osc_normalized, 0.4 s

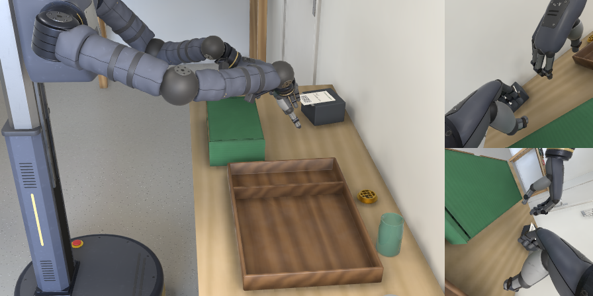R 701 -59 938, 43 4 -90, -17 98 -4, 85, tips 15 -3 124, 21 97 126, 4 97 125, -13 97 121, -28 98 106. L 629 88 949, 31 5 -95, -95 -3 -31, 28, tips 15 -25 124, 21 -68 125, 4 -68 125, -13 -69 121, -27 -71 110. Base. Camera 472 -1646 1786, 1 86 -51, 100 -2 -2

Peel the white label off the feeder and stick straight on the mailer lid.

[-0.029, 0.000, 0.010, 0.000, -0.010, 0.000, -0.78, 0.000, 0.000, 0.000, 0.000, 0.000, 0.000, 0.000, 0.000, 0.000, 0.000, 0.000, 0.000, 0.000, 0.000, 0.000, -0.025, 0.000, 0.007, 0.000, -0.010, 0.000, 0.42, 0.000, 0.000, 0.000, 0.000, 0.000, 0.000, 0.000, 0.000, 0.000, 0.000, 0.000, 0.000, 0.000, 0.000, 0.000, -0.013, 0.000, 0.000]
